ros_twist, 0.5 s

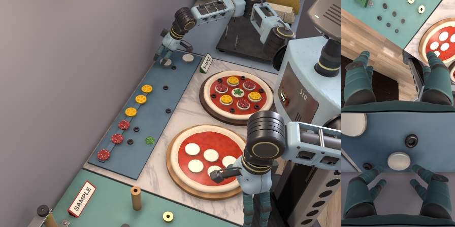R 435 -503 44, 35 -23 -91, 56 83 1, 57, tips 19 -37 131, 19 37 131, -19 36 131, -19 -36 131. L 417 317 267, 0 0 -100, 0 -100 0, 112, tips 19 66 131, 19 -66 131, -19 -66 131, -19 66 131. Base. Camera 676 659 964, -16 -66 -73, -98 22 2

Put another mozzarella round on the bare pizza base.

right_twist: {linear: {x: 0.000, y: 0.004, z: 0.000}, angular: {x: 0.00, y: 0.00, z: 0.00}}
right_gripper: {position: 0.057}
right_thumb: {thumb_x: 0.000, thumb_y: 0.000, thumb_z: 0.000}
right_index: {index_x: 0.000, index_y: 0.000, index_z: 0.000}
right_middle: {middle_x: 0.000, middle_y: 0.000, middle_z: 0.000}
right_ring: {ring_x: 0.000, ring_y: 0.000, ring_z: 0.000}
left_twist: {linear: {x: 0.000, y: 0.000, z: 0.000}, angular: {x: 0.00, y: 0.00, z: 0.00}}
left_gripper: {position: 0.112}
left_thumb: {thumb_x: 0.000, thumb_y: 0.000, thumb_z: 0.000}
left_index: {index_x: 0.000, index_y: 0.000, index_z: 0.000}
left_middle: {middle_x: 0.000, middle_y: 0.000, middle_z: 0.000}
left_ring: {ring_x: 0.000, ring_y: 0.000, ring_z: 0.000}
cmd_vel: {linear: {x: 0.000, y: 0.000}, angular: {z: 0.000}}
